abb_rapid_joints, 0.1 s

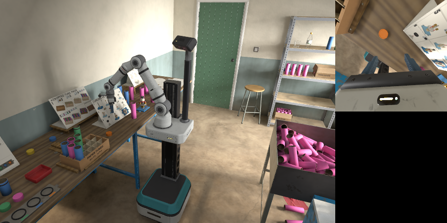R joints 88 25 110 0 45 -42, 82 -491 231, 1 0 -100, -72 -69 0, 76. Torso joints 590. Base. Camera 1498 637 1057, -83 -34 -43, -39 92 1
MoveAbsJ [87.6,24.8,110.0,0.4,45.3,-41.8], vmax, fine, tool0;
g_MoveTo 76.1;
Set_torso [590.2];
Set_base [0.0,0.0,0.0];

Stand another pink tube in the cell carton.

MoveAbsJ [95.5,24.3,110.6,-0.2,45.2,-49.3], vmax, fine, tool0;
Set_base [-0.1,0.1,0.0];
